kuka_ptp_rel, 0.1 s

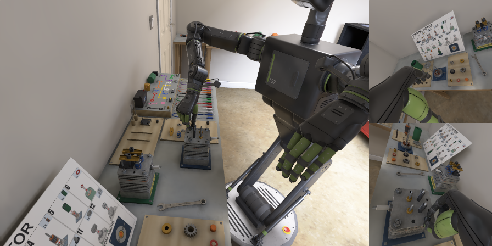R joints 103 54 -121 124 55 -37 64, 426 -124 131, -7 16 -99, 88 47 1, 1, tips 14 36 124, 16 59 125, 7 44 68, -10 40 60, -21 40 54. L joints 54 71 -16 123 76 -102 37, 405 344 339, 0 0 -100, -100 0 0, 96, tips 15 12 123, 21 -106 124, 4 -106 125, -13 -107 122, -28 -104 102. Torso joints 444. Base. Camera 780 530 652, -36 -74 -56, -90 43 2

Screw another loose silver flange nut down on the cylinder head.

R: PTP_REL {A1 -2.38, A2 -1.60, A3 2.26, A4 2.20, A5 -5.09, A6 -8.87, A7 12.27}
R: GRIP(0.0)
R: SET_little({little_x -0.3, little_y 0.8, little_z -1.0})
L: PTP_REL {A1 -0.37, A2 0.14, A3 0.08, A4 0.11, A5 -0.05, A6 0.28, A7 0.03}
SET_torso({t1 1.2})
